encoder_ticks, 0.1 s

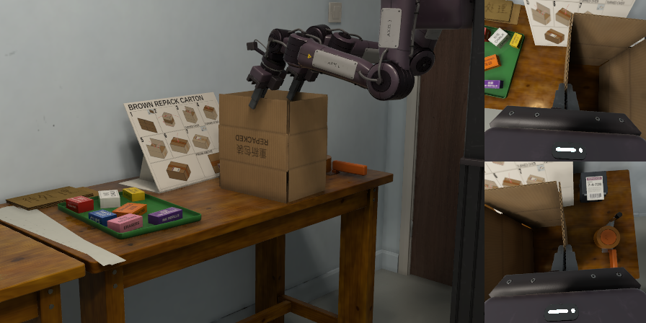R joints 21 12 -57 100 56 -89 11, 506 -42 285, 46 -7 -89, -16 -99 -1, 3. L joints -3 3 -8 110 -14 -77 14, 522 153 279, 49 -8 -87, -15 -99 0, 3. Torso joints 925. Base. Camera -505 1778 520, 54 -82 -21, -84 -55 0
2293,2184,1395,3181,2682,1034,2168,3,2016,2087,1958,3305,1889,1173,2212,3,925,0,0,2048

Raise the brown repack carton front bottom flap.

2294,2185,1393,3180,2682,1033,2170,20,2016,2086,1959,3306,1889,1173,2211,20,925,0,0,2048
